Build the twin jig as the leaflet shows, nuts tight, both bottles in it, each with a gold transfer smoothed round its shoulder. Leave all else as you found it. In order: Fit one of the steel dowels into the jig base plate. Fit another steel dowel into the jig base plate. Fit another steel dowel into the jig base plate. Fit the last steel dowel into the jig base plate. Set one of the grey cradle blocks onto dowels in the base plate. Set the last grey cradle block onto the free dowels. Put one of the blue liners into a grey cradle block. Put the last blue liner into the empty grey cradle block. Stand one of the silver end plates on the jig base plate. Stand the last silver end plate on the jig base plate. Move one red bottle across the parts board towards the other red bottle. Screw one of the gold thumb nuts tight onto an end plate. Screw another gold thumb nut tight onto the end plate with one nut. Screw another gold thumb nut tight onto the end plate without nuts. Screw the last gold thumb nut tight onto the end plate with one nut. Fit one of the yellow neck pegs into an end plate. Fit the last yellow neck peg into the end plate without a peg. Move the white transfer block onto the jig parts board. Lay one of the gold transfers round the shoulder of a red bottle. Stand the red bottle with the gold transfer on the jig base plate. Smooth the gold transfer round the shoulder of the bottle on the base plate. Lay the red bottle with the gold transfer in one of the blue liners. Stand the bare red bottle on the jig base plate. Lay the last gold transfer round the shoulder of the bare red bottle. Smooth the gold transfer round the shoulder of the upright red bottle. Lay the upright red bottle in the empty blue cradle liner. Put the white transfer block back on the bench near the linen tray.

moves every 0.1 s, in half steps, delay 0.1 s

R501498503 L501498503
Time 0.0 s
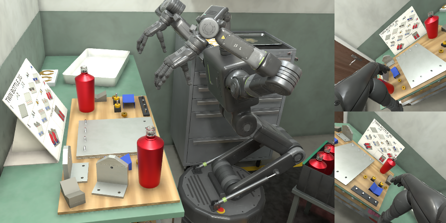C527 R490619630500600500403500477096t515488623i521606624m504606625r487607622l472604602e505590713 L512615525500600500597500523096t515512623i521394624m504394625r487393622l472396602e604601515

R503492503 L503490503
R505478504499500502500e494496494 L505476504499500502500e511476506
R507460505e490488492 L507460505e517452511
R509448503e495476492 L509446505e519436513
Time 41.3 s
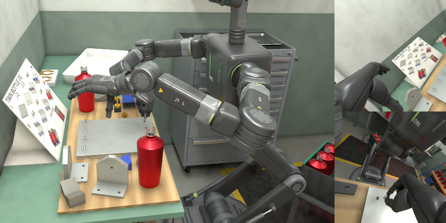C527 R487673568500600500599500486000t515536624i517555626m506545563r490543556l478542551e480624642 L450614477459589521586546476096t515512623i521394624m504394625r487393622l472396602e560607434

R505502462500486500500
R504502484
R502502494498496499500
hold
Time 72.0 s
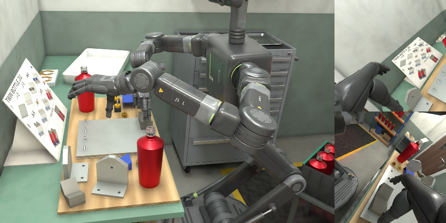C527 R486668571500600500518500402096t515488623i524604625m506606626r490541564l478540557e492621670 L450614477459589521586546476096t515512623i521394624m504394625r487393622l472396602e560607434

R493490508500506500500l500500501 L500498500498502499500
R479476518496512501500i500503499r500500502l500500501 L497500497494506498500
R459460532490520503500 L491520488489514496500
R441448545488528504500 L483550481483522494500
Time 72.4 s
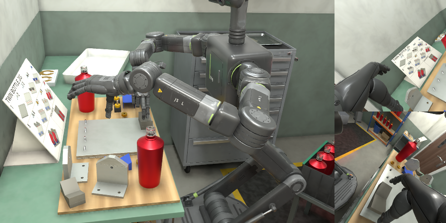C527 R483665573500600498513498401096t515488623i524603625m506606626r490541566l478540558e495619674 L449614476460590520585544472096t515512623i521394624m504394625r487393622l472396602e558607435

R432442552485534505500l501499501 L479572475479524492500
R425440554485536505500e541474547 L478580473477526492500
R427442554485534505500 L478580473477528492500
R428440552485534505500 L478582473477528492500
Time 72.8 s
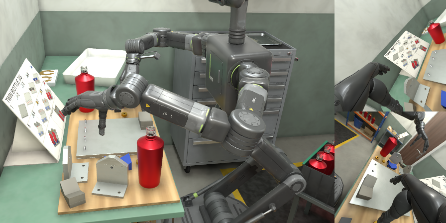C527 R467653583494599489488488401096t515488623i524604625m506606626r490541567l479539559e503614684 L445630470469594513581533451096t515512623i521394624m504394625r487393622l472396602e551611437

R430440553485536505500 L478582473477528492500
R430440553485536505500 L479582471477526492500
R430440553485536507500 L478580473477526492500
R428440552485536507500 L478580473477528494500e449514528
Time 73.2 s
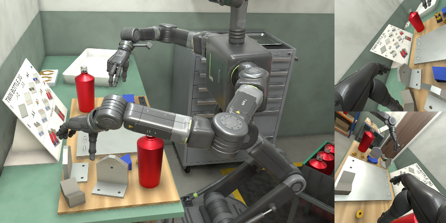C527 R451640594487597480464477410096t515488623i524604625m506606626r490541567l479539559e509612689 L440649463477597503570519431096t515512623i521394624m504394625r487393622l472396602e541617442

R428440552485536505500 L480578474477528494500
R428440552485536505500 L480576474477526492500
R431440549485534505500e505484504 L485564482483520494500
R433444550487534506500 L493552489489512496500
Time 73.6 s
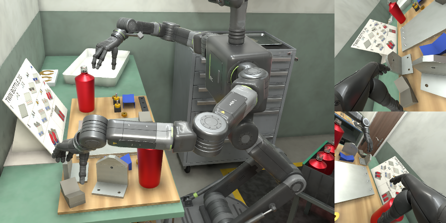C527 R435628604477594474443465425096t515488623i524604625m506606626r490541567l479539559e511609690 L436666458482598492556503417096t515512623i521394624m504394625r487393622l472396602e531620449

R444452542489530507500 L498530493
R462466529492522505500 L501512496
R479480516495512502500 L502500501
R492492505
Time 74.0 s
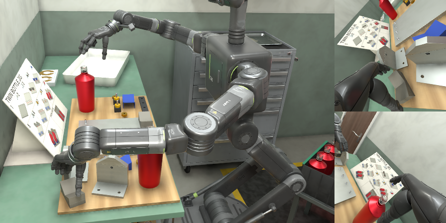C527 R424619612469591472432458440096t515488623i524604625m506606626r490541567l479539559e511608690 L435672456483598489553500415096t515512623i521394624m504394625r487393622l472396602e529621451

hold
hold
hold
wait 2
R504498499
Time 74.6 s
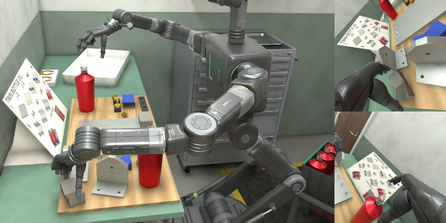C527 R423619612469591472431458441096t515488623i524604625m506606626r490541567l479539559e511608690 L435671457483598489553500415096t515512623i521394624m504394625r487393622l472396602e529621451

hold
R503498499
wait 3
Lr500502501
Li501500500m501500500r500525500l501510505
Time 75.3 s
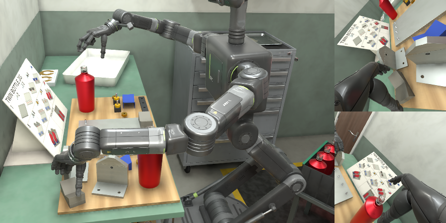C527 R423619612469591472431458441096t515488623i524604625m506606626r490541567l479539559e511608690 L435671456483598489553500415096t515512623i521394624m504394625r487394622l472396602e529621451

Li502500500m502500500r501555484l504540505
Li502500500r502558458l507562483
Lr502536446l506550456
Lr501512463l503523457
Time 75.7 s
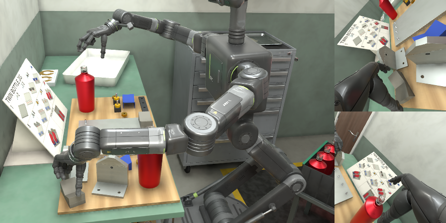C527 R423619612469591472431458441096t515488623i524604625m506606626r490541567l479539559e511608690 L435671457483598489553500415096t515512623i523394624m506394625r489459582l478459586e529621451

Lr501501486l500502478
Lr500500497l500500494
L503500499l501500498
L503512499499500502500r500500499l501500498
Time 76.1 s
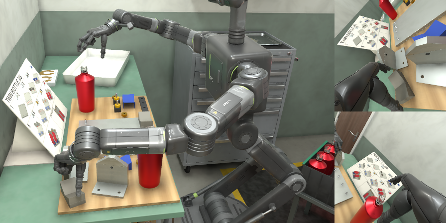C527 R423619612469591472431458441096t515488623i524604625m506606626r490541567l479539559e511608690 L435672456483598489553500415096t515512623i523394624m506394625r490460567l479462563e529621451

L500522500l501500498
L500526500
L500524500l500500499
L503524499
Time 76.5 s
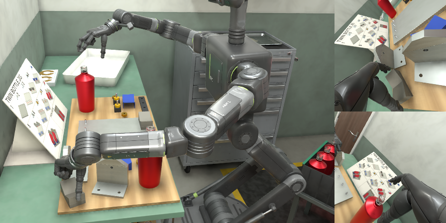C527 R423619612469591472431458441096t515488623i524604625m506606626r490541567l479539559e511608690 L435677456482598489553500415096t515512623i523394624m506394625r490460566l479462561e529624452

L503518499l500499499
L502510501
hold
Li501500500l500500499
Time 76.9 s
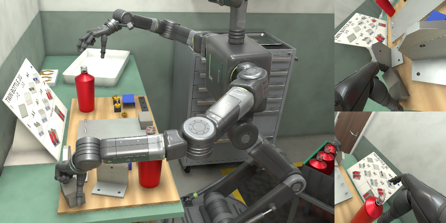C527 R423619612469591472431458441096t515488623i524604625m506606626r490541567l479539559e511608690 L435680456482598489553500415096t515512623i524394624m506394625r490460566l479461560e529625452

hold
Lt500497501i500507501m500503500
Lt500495501i500509501m500505500
Li500502501m500505500
Lt500497501m500505500
Lt500499500m500505500
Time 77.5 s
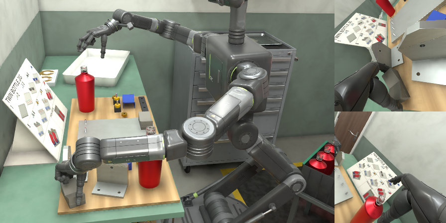C527 R423619612469591472431458441096t515488623i524604625m506606626r490541567l479539559e511608690 L435680456482598489553500415095t515508624i524397625m506400625r490460566l479461559e529625452

Li500501500m500505500
Lt500499500i499500500m500505500
Lt500497501m500501500
Lt500485503i500506502m500505501r500500498l500500499
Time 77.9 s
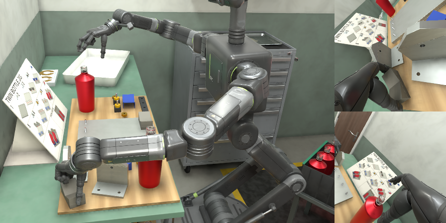C527 R423619612469591472431458441096t515488623i524604625m506606626r490541567l479539559e511608690 L435680456482598489553500415094t515509624i523396625m506403625r490460566l479461559e529625452

Lt500473503i500512503m500511500r500500497l501500497
Lt501467501i499516503m500516499r500500497
Lt501469501i499515503r500500497l501499497
Lm500517499r500500497
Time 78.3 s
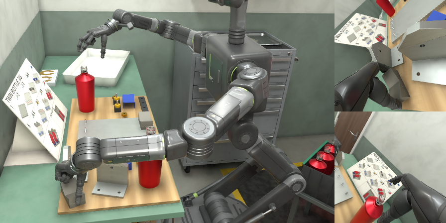C527 R423619612469591472431458441096t515488623i524604625m506606626r490541567l479539559e511608690 L435680456482598489553500415087t516503625i523399626m506403625r490460562l479460556e529625452

Lr500500497l501500498
Lr500500497l500500498
L503494499
L503474499r500499497l500500498
L502448501
L502418501t500472501l500499498e502460490
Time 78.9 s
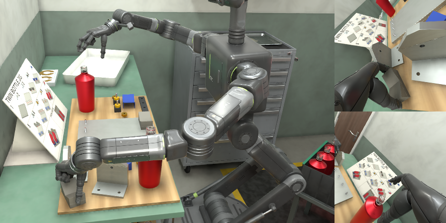C527 R423619612469591472431458441096t515488623i524604625m506606626r490541567l479539559e511608690 L435677456482598489553500415087t516503625i523399626m506403625r490460558l479460553e529623451

L502398501500502500500e498450493
L502388501500504500500r500499499e492448499
L505388508500506500500e494452500
L517406536500506500500t499471501r499499499l500499499e507464492
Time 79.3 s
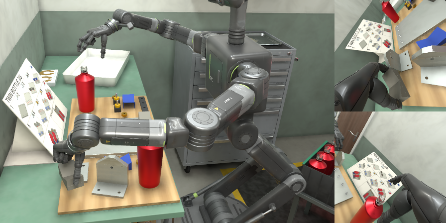C527 R423619612469591472431458441096t515488623i524604625m506606626r490541567l479539559e511608690 L435656456482598489552500414087t516503625i523399626m506403625r490459557l478459551e529613450

L530430564500506500500e521478482
L541460587500508500500e529490479
L545488599500508500500r500499499e528500481
L546498606500508500500
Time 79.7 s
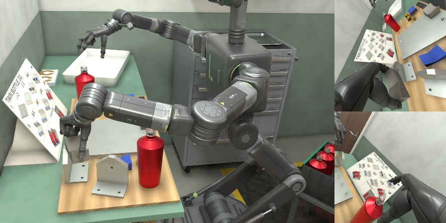C527 R423619612469591472431458441096t515488623i524604625m506606626r490541567l479539559e511608690 L441644471481598490547500412087t515503625i523399626m506403625r490458556l478458551e535610446

L546498606501508498500
L546496606503508499500
L546498606502508501500
L547498604502508501500e495496502
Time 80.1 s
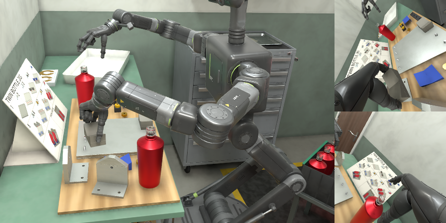C527 R423619612469591472431458441096t515488623i524604625m506606626r490541567l479539559e511608690 L450644493481598491542500409087t515503625i523399626m506403625r490457555l478458550e537611445

L550500603500508500500t501471501e489492507
L556508597500510500500e492498505
L564522587502512501500e497508503
L575540570503512499500e508516495
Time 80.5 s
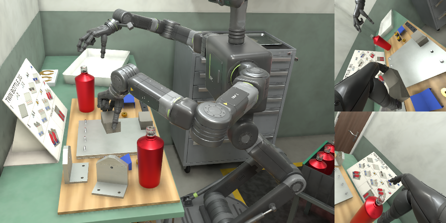C527 R423619612469591472431458441096t515488623i524604625m506606626r490541567l479539559e511608690 L461646515480598492536500407087t515503625i523399626m506403625r490457555l478458550e535611445

L581550557500514500500
L584556550500514500500
L584556550502514501500
L582556549503512499500
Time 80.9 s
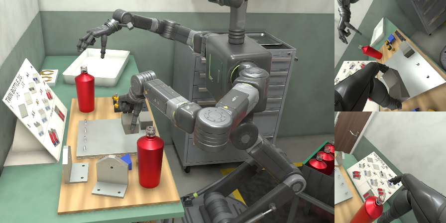C527 R423619612469591472431458441096t515488623i524604625m506606626r490541567l479539559e511608690 L478657528479598494527500404087t515503625i523399626m506403625r490457555l478458550e538616444

L577552545501512498500
L557540531500510500500
L534528519500506500500
L516516508
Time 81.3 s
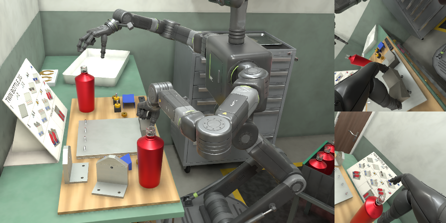C527 R423619612469591472431458441096t515488623i524604625m506606626r490541567l479539559e510608690 L491668536479598496519500402087t515503625i523399626m506403625r490457555l478458550e538621444

L508508503
hold
Lt502471501i500512503
hold
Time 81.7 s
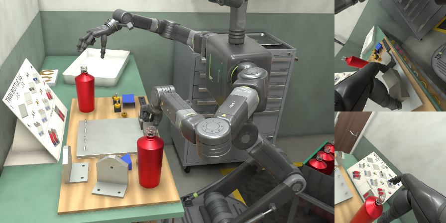C527 R423619612469591472431458441096t515488623i524604625m506606626r490541567l479539559e510608690 L493670537479598496519500402087t515503625i523399626m506403625r490457555l478458550e538622444

hold
hold
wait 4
L501504498503500499500
L498512499
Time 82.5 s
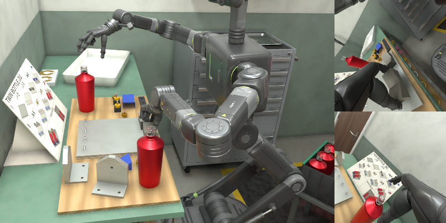C527 R423619612469591472431458441096t515488623i524604625m506606626r490541567l479539559e510608690 L492670537479598496519500402088t516504625i524398625m506404626r490457555l478458550e539622444

L500516500503498499500e500502500
L502510501
L502502501
hold
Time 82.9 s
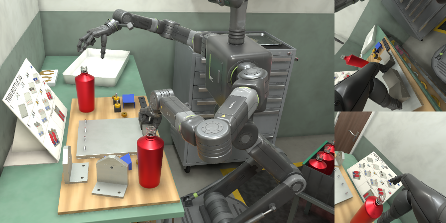C527 R423619612469591472431458441096t515488623i524604625m506606626r490541567l479539559e510608690 L492673537480598498520502402088t516504625i524398625m506404626r490457555l478458550e539622444

L503498499
hold
L503500499
L503508499
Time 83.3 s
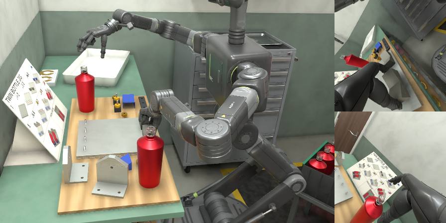C527 R423619612469591472431458441096t515488623i524604625m506606626r490541567l479539559e510608690 L492673537480598498520502402088t516504625i524398625m506404626r490457555l478458550e539623445

L503516499
L503512499
hold
hold
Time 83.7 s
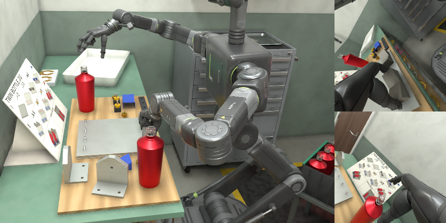C527 R423619612469591472431458441096t515488623i524604625m506606626r490541567l479539559e510608690 L492676537480598498520502402088t516504625i524398625m506404626r490457555l478458550e539624445

hold
Lt500486502i499507502m500508500
Lt500499500i500499500m500500501
L502496501t500501500m500499500
L503492499t500501501i500499500m500498500
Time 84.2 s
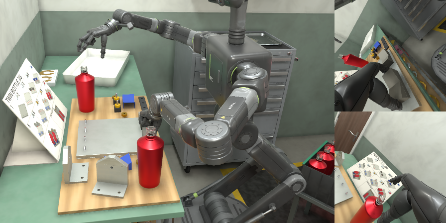C527 R423619612469591472431458441096t515488623i524604625m506606626r490541567l479539559e510608690 L492676537480598498520502402091t516506624i524397625m506403626r490457555l478458550e539624445

L503478499t500501501m500498500
L501466498t500501500m500497500
L500460500t500504499i500499500m500493500r500500503l500501503
L503466499i500498500r500501504
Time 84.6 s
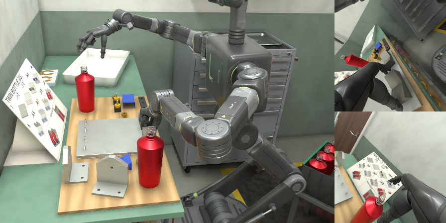C527 R423619612469591472431458441096t515488623i524604625m506606626r490541567l479539559e510608690 L492671537480598498520502402095t516508624i524396625m506400626r490457556l478458551e539621444

L503478499m500495499r500502507l501502506
Lr500501504l501501503
hold
Lr500500502l500500502
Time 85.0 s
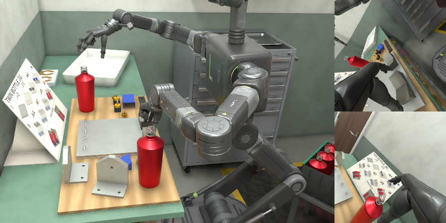C527 R423619612469591472431458441096t515488623i524604625m506606626r490541567l479539559e510608690 L492667537480598498520502402096t516512623i524395624m506394625r490459562l478460556e538620444

R505496498t500507502i500497501m500497500 L501496498l500500503
R516488491501504498500t500513502i500492501m500492500 L493484485504494501500r500500502l500500502
R531480479503510492500t500513501i500489500m500489500 L482470468508486503500r500500502l501500502
R556482458507518486500t500504500m500489500 L468456448511478504500
R578490443509524482500t500502499i500496498m500496499 L459446432514470503500
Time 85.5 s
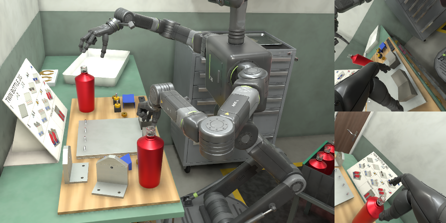C527 R427617610471592475427461444079t515501625i523593627m506597626r490541567l479539559e510606689 L489663533479598500526505404096t516512623i524395624m506394625r490459565l479461559e544618441

R588500440509530480500t500502500i500500499m500496500 L453440423516466504500r500501501
R584512450510530478500t500504500i500499500m500498500r500500499e473472475 L452440421515466505500
R571542479509528480500t501513501i500494501m500493500r500500497l500500498 L450440422515466505500
R554572509508522484500t501500500i500499500m500499500r500499500l500500501 L449440424516466504500
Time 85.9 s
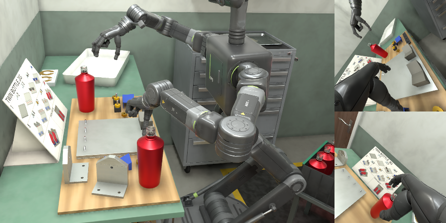C527 R445619599480597487412477458073t515503625i523591625m506591625r490541566l479539559e506602686 L479651517475597505548517414096t516512623i524395624m506394625r490460566l479461560e555614436

R542594530505518485500t500497500i500501500r500500501l500500501 L450440427516466504500
R532596539505516487500r500500501 L452440427515466505500
R529598543506514489500 L451440425515466505500e522482493
R529596543506514489500i500501500 L451440425515466505500
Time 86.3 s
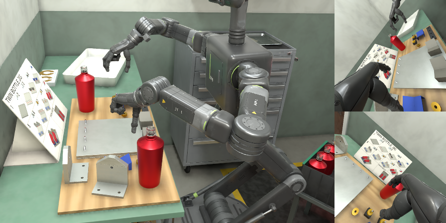C527 R454639606489599493405487470073t515503625i524591626m506591625r490540566l479539560e511608691 L468639501471595510567528431096t516512623i524395624m506394625r490460566l479461560e560611434

R529598543504514489500 L451440425515466505500
R529598543504514489500 L451440425517466506500
R528594540506514489500 L452442427515466505500
R525588537505512491500e523512513 L456446433513468505500
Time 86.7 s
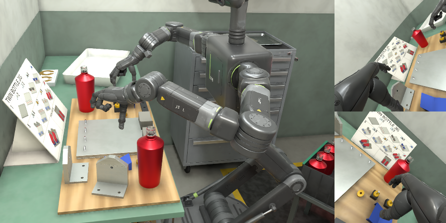C527 R460660615496600497402496480074t515503625i524591626m506591625r490540566l479539560e518613695 L457626485465593514580538453096t516512623i524395624m506394625r490460566l479461560e561609434

R518570526503508492500e514506507 L466458447511476504500
R510546514501504496500 L477474464508484503500
R504526506 L488488481504492501500
R503512503
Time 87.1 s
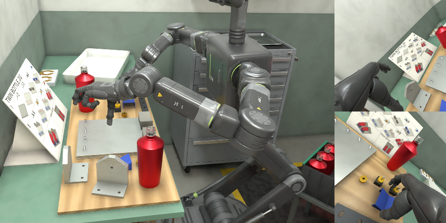C527 R463673620500600500401500485074t515503625i524591626m506591625r490540566l479539560e520614696 L450619475461591514585542470096t516512623i524395624m506394625r490460566l479461560e559608435

hold
hold
hold
hold
hold
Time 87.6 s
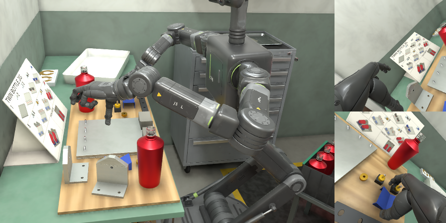C527 R463674620500600500401500485074t515503625i524591626m506591625r490540566l479539560e520614696 L450619474460591514585542470096t516512623i524395624m506394625r490460566l479461560e559608435

hold
R500498500
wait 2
R498512499500502500500
R498524499
R500530500
R502528501
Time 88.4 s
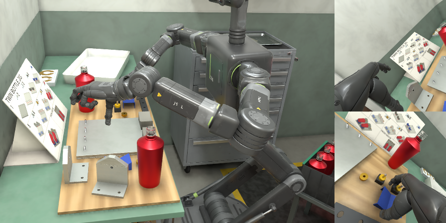C527 R463678620500600500401500486074t515503625i524591626m506591625r490540566l479539560e519616695 L450619474460591514585542470096t516512623i524395624m506394625r490460566l479461560e559608435

R502526501
R502520501
R500510500
R500502500
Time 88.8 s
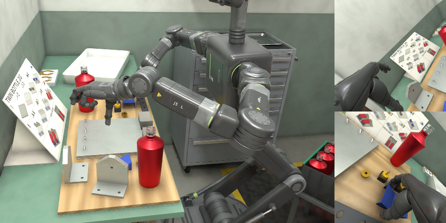C527 R463683620501600500401500486074t515503625i524591626m506591625r490540566l479539560e519617695 L450619474460591514585542470096t516512623i524395624m506394625r490460566l479461560e559608435

hold
hold
Rt500503500i500496500m500495500
hold
Ri500496500m500495500
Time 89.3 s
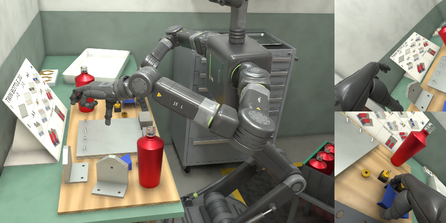C527 R463683620500600500401500486068t515504625i524588626m506587625r490540566l479539560e519617695 L450619474460591514585542470096t516512623i524395624m506394625r490460566l479461560e559608435

Rt500503500i500496500m500495500
Ri500496500m500495500
Rt500503500i500496500m500495500
Rt500503500i500496500m500495500
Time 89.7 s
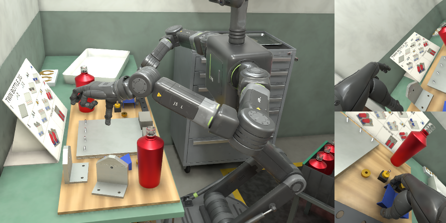C527 R463683620500600500401500486060t515507625i523584626m506581625r490540566l479539560e519617695 L450619474460591514585542470096t516512623i524395624m506394625r490460566l479461560e559608435

Ri500495500m500495500
Rt500503500i500495500m501495500
Rt500498500i500495500m501500500
Ri500495500
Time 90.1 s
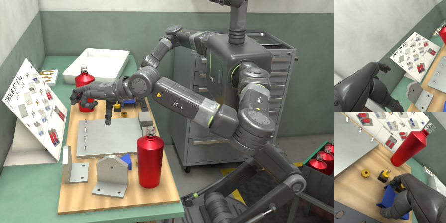C527 R463683620500600500401500486056t515507625i524578626m507578626r490540566l479539560e519617695 L450619474460591514585542470096t516512623i524395624m506394625r490460566l479461560e559608435

Rt499500500i500499500m500499500
Rt500510500i500498500m499495499r500500499l500500499
Rt501518499i500494499m499491498r500500497l501500497
Rt502522497i499491498m500490497
